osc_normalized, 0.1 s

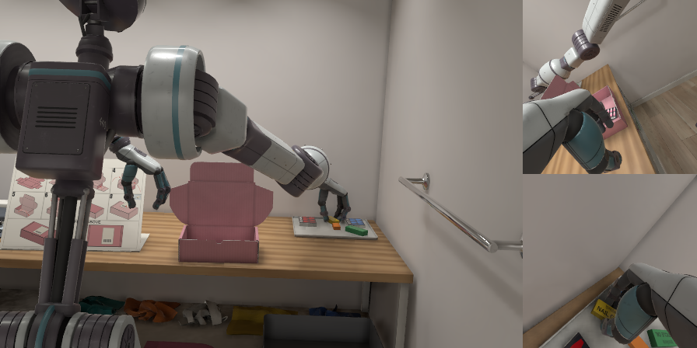R 916 -637 825, 0 0 -100, 35 -94 -1, 23, tips 22 36 153, 30 79 154, 6 79 154. L 431 -30 975, 0 1 -100, -11 99 1, 47, tips 21 -24 153, 30 -92 154, 6 -92 154. Base. Camera -1030 -377 1329, 98 1 -17, 1 -100 3

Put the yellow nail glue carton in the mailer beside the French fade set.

[0.000, 0.000, 0.000, 0.000, 0.000, 0.000, 0.86, 0.000, 0.000, 0.000, 0.000, 0.000, 0.000, 0.000, 0.000, 0.000, 0.000, 0.000, 0.000, 0.000, 0.000, 0.000, 0.21, 0.000, 0.000, 0.000, 0.000, 0.000, 0.000, 0.000, 0.000, 0.000, 0.000, 0.000, 0.000]
